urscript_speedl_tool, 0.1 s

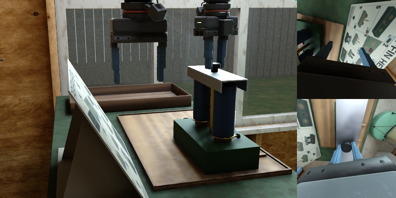R 172 132 895, 0 100 0, 84 0 54, 30. L -21 132 720, -1 100 0, -97 -1 -23, 83. Camera 388, 0 24 97, 100 1 0

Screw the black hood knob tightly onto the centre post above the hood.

speedl(in_tool([0.000, 0.000, 0.000, 0.00, 0.00, 0.00]), a=5) # right
rq_move(150) # right
speedl(in_tool([0.000, 0.000, 0.000, 0.00, 0.00, 0.00]), a=5) # left
rq_move(63) # left
